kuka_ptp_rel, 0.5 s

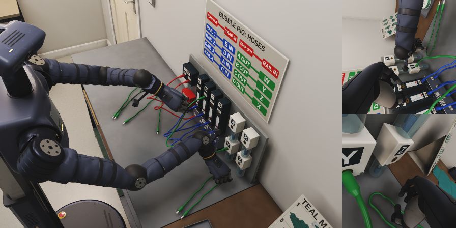R joints 47 5 -27 49 -14 -84 79, 687 -248 36, 0 0 -100, 48 -88 0, 9, tips 18 30 106, 18 64 108, 6 43 74, -10 41 66, -22 39 59. L joints 58 17 -54 104 31 -70 -28, 611 -22 286, 72 15 -68, -21 98 0, 11, tips 15 -28 124, 15 -66 125, 6 -43 74, -10 -40 66, -21 -39 59. Torso joints 790. Base. Camera 230 -844 1157, 26 66 -71, 93 -36 0

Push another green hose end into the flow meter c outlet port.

R: PTP_REL {A1 5.80, A2 -4.15, A3 -0.54, A4 -19.03, A5 -1.21, A6 11.39, A7 4.00}
R: GRIP(7.0)
R: SET_thumb({thumb_x 0.1, thumb_y -0.2, thumb_z 1.1})
R: SET_index({index_x -1.0, index_y 0.2, index_z 0.2})
R: SET_ring({ring_x 0.0, ring_y 0.0, ring_z 1.2})
L: PTP_REL {A1 0.02, A2 -0.06, A3 -0.04, A4 0.11, A5 -0.09, A6 -0.13, A7 0.09}
L: GRIP(11.3)
